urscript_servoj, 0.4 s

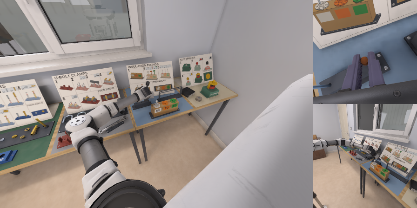R joints -16 85 95 93 134 59 -62, 846 -350 89, 62 -33 -71, -47 -89 0, 12. Torso joints 639. Base. Camera 239 -46 636, 61 -41 -68, -55 -83 0
servoj([-0.2795, 1.4797, 1.6636, 1.6203, 2.3411, 1.0275, -1.0878])
rq_move(228)
set_torso([0.639])
set_base([0.000, 0.000, 0.0000])

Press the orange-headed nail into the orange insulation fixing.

servoj([-0.2832, 1.5244, 1.6208, 1.6344, 2.2817, 1.0621, -1.0626])
rq_move(255)
